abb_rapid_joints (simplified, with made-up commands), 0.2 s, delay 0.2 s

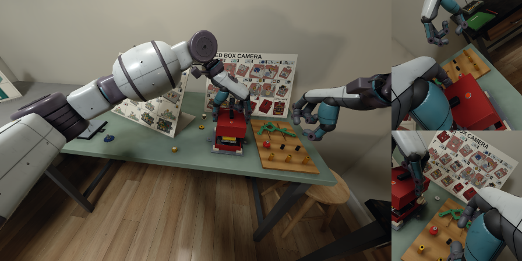R joints 132 73 -83 130 72 -69 55, 652 -250 143, 2 11 -99, 99 13 4, 16, tips 24 32 133, 26 84 135, 9 54 93. L joints 115 31 -66 97 100 -75 -27, 723 -48 116, -1 -1 -100, 1 100 -1, 60, tips 22 -5 154, 21 -114 155, 8 -56 79. Torso joints 281. Base. Head 9 39. Camera 262 13 421, 77 12 -63, 15 -99 0
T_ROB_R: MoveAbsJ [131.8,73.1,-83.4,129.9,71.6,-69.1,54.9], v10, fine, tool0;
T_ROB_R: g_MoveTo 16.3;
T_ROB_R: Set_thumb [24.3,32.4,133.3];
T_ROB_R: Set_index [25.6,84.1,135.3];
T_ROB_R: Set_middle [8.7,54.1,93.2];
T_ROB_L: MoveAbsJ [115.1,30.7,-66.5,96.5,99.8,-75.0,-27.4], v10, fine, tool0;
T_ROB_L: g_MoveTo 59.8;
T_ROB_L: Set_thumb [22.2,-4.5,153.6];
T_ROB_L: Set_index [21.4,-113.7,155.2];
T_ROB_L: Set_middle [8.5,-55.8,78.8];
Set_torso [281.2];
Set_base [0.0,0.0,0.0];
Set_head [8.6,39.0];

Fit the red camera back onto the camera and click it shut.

T_ROB_R: g_MoveTo 16.8;
T_ROB_R: Set_thumb [24.2,31.9,132.8];
T_ROB_R: Set_index [25.6,83.9,135.3];
T_ROB_R: Set_middle [8.7,54.1,93.3];
T_ROB_L: MoveAbsJ [114.5,30.5,-66.8,96.3,99.4,-75.1,-28.1], v30, fine, tool0;
T_ROB_L: g_MoveTo 44.5;
T_ROB_L: Set_thumb [25.1,-48.8,148.4];
T_ROB_L: Set_index [25.3,-69.9,151.2];
T_ROB_L: Set_middle [8.5,-55.9,78.8];
Set_base [0.1,0.0,0.0];
Set_head [8.5,39.0];
